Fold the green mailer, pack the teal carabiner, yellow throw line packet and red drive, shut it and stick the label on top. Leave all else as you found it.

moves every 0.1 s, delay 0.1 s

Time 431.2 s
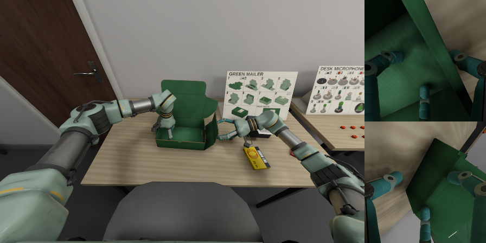C545 R548627355413548508452412504080t500452647i541524647m458524647e618599282 L477638363491600501401491509078t500549647i539476647m460476647e425571322 E501545

R463486502500500495500
R463482502499500492500m500500499 Li508499501m496500500
R464482503499500489500 Li509498501
R464486502499500486500 Li510498501m495500501
R467493503498500483500t500501500i499503501m501501501 Li510495501m495498501
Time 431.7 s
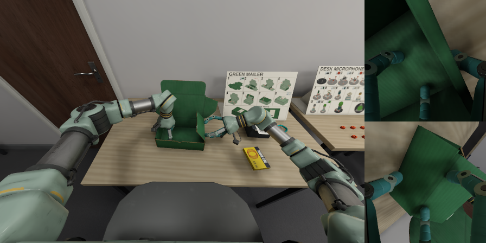C545 R534623356416553507447415505079t500452647i542521646m459523646e613598288 L477639363491600501401491509077t500549647i539479646m460478646e425571322 E501545

R474500504498500479500 Li510494501m495497501
R483506505498500476500t500502500i497499500m503498500 Lm494497501
R489509504498500474500t500508499i489494498m510493499 Li509495501m494497501
R492511502498500474500t500513498i483490497m516490497 Lm494496501
R493512502498500474500t500520496i476485493m523486494 Li507496501m493496501
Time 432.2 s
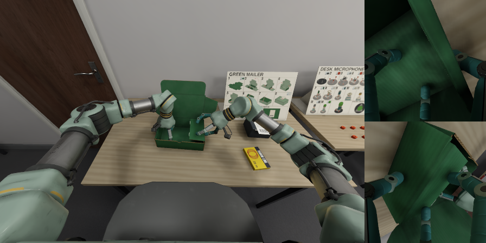C545 R526623358433574506426433506074t500455647i538523646m461523646e607590299 L477639363491600501401491509081t500549647i543476646m459477646e425571323 E501545

R494514502498500474500t500510498i488492496m512492497
R494515503498500474500t500502499i500499498m499499499 Li505497501m493495501
R494517504498500475500t500497500i508503501m492504502 Li503498501m493495501
R495518503498500476500t500497500i507503501m493503501 Li502499501
R497518503498500477500t500499499i504501500m496501500 Li500500501
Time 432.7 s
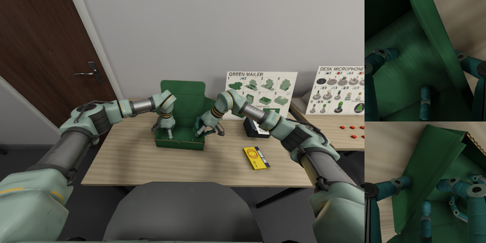C545 R525629359462593503408462508047t500465644i525516642m474516643e598581310 L477639363491600501401491509086t500549647i548473646m457476646e425571323 E501545

R499516501498500479500t500502499i501499499m500499499 Li499501501
R501515501499500481500i499498499m502498499 Li498502501m496497501
R503514501499500483500t500503498i497497498m503497498 Li497503501
R504512501499500486500t500503498i496497498m504497498 Li496503501m498498501
R504510501499500489500t500504498i495496498m504496498 Li495503501m499499501
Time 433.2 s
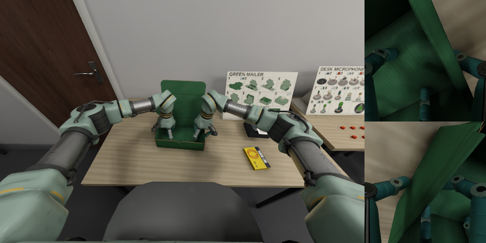C545 R525636360490599501401490509050t500465643i527517642m473517643e588575317 L478639363491600501401491509088t500549647i547473647m455473647e426571322 E501545

R505508501499500493500t500504498i495496497m504496497 Li494504501m500500501
R506506501t500504497i495496496m505495496 Li493505501m501501501
R507504501t500504497i495496496m505495496 Li492505501m502502501
R507503501i495495496m505495496 Li492506501
R507503501i496496497m504496497 Li491506501m503502501
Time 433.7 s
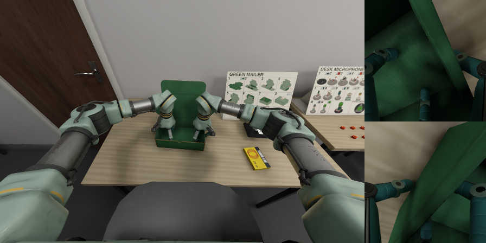C545 R527639360500600500400500508040t500472639i523515638m477516639e584574319 L478639363492600501401492509089t500549647i547473647m454473647e426571323 E501545

R507503501t500503498i494494496m506494496 Li490506501m504503501
R508503501t500502498i495495496m505495496 Li489507500m505503500
R508503501t500505494i490492487m510492487 Lm506503500
R508502501t500508490i488491488m511491487 Li489506500m507503500
Rt500516490i482487488m519487486 Li491505500m507504500
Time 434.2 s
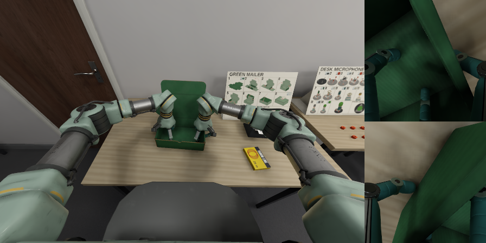C545 R528641360500600500400500508034t500476635i520514634m479515636e584575318 L478639363492600501401492509085t500549647i544475647m454473647e426571322 E501545

Rt500514494i483488492m517487489 Lm507506500
Ri486489493 Lm507507500
Rm510490492 Li497502500m507507500
Li499501500
Li500500501
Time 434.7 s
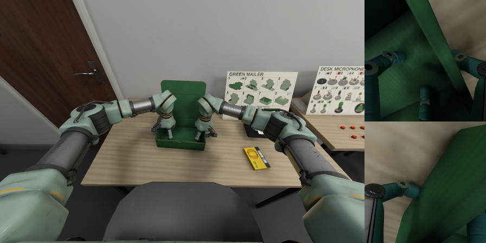C545 R529642360500600500400500508015t500484631i511510631m488510631e585575318 L478639363492600501401492509078t500549647i537479646m458475646e425571322 E501545

Li501500501m503504501
Li502499501m502503501
Li504499501
Li505498501m501502501
Li505498501m500502501
Li506497501m499502501
Rt500509495i489489490m511490490 L494505497i507497501m498501501
L489502498i508497501
Ri489489490m511490490 L487490497t500495500i500501500m502503499
